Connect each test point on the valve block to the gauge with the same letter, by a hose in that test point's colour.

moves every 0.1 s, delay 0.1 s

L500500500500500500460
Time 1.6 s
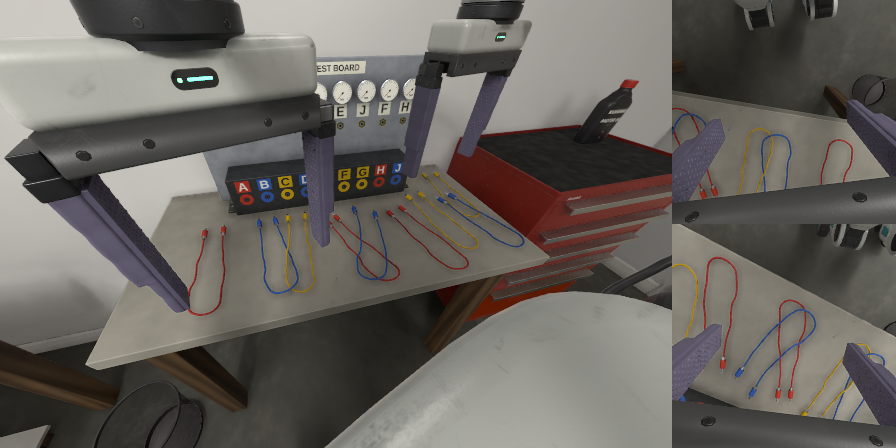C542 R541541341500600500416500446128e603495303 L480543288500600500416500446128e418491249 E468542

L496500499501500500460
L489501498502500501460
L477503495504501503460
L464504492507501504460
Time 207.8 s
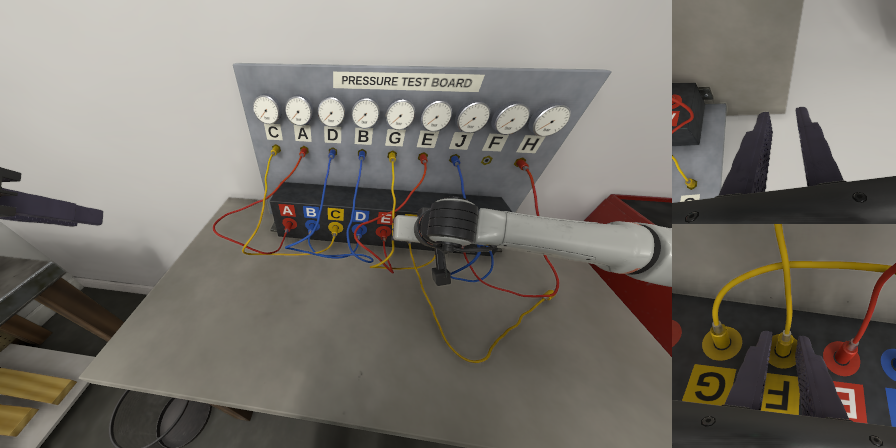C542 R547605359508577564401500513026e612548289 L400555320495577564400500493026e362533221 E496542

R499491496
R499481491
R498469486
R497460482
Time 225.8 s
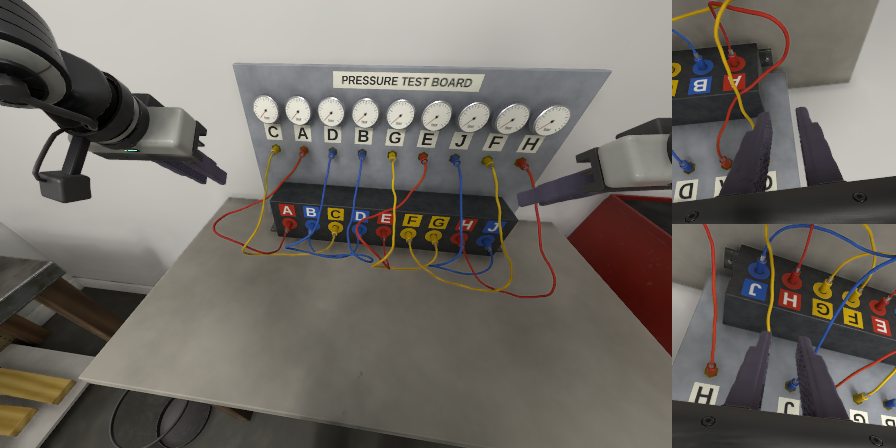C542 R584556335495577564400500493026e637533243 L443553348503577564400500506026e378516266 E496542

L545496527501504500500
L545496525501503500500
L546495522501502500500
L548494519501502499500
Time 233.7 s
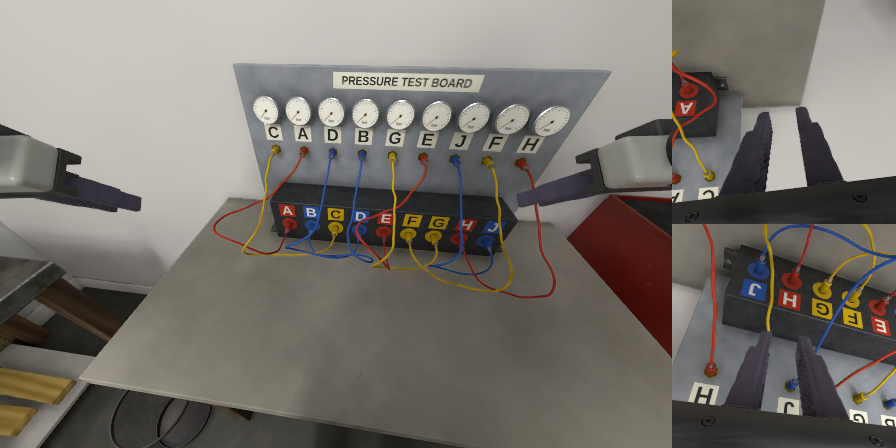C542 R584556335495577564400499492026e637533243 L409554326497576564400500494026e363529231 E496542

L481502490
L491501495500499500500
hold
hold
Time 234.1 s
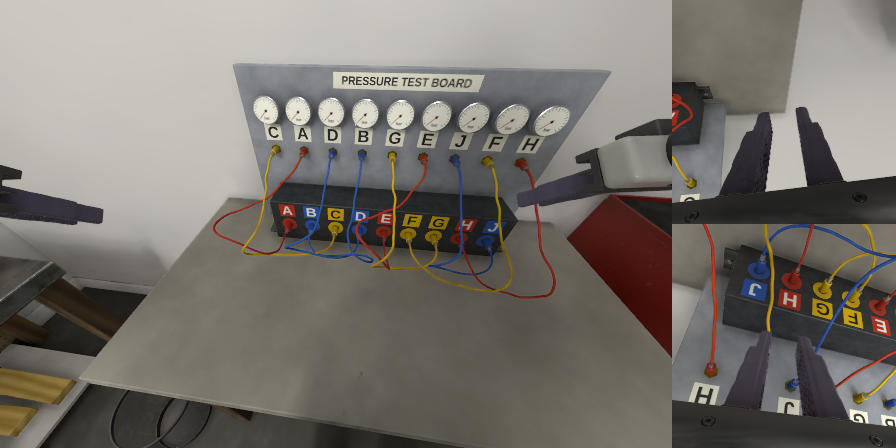C542 R584556335495577564400499493026e637533243 L400555320495577564400500493026e362533221 E496542

hold
hold
hold
hold
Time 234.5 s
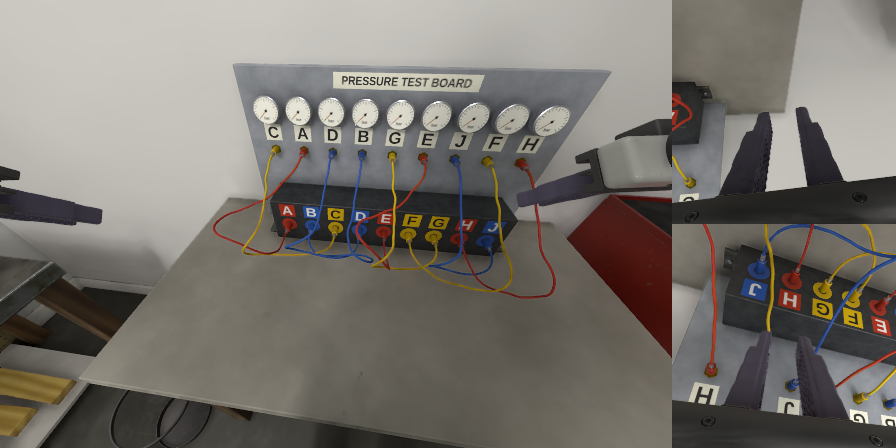C542 R584556335495577564400500493026e637533243 L400555320495577564400500493026e362533221 E496542

hold
hold
hold
hold
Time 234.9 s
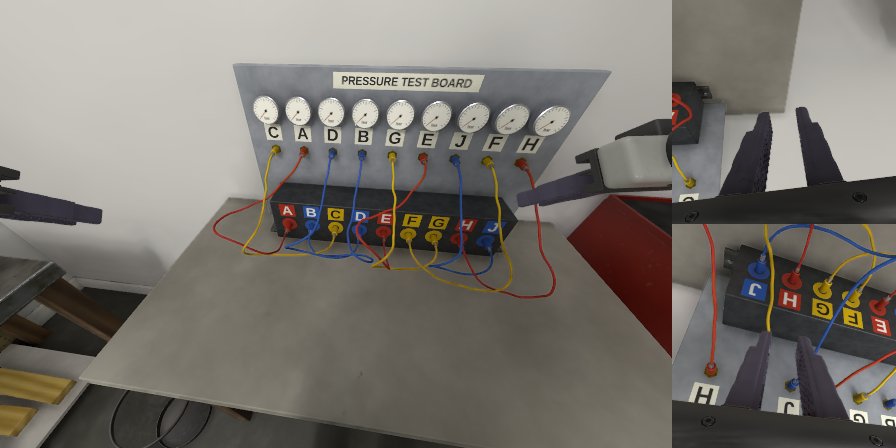C542 R584556335495577564400500493026e637533243 L400555320495577564400500492026e362533221 E496542

hold
hold
hold
hold
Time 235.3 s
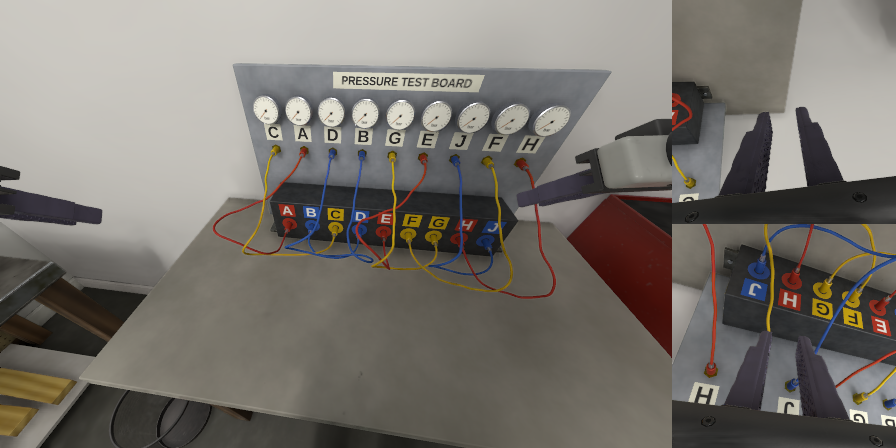C542 R584556335495577564400500493026e637533243 L400555320495577564400500492026e362533221 E496542

done
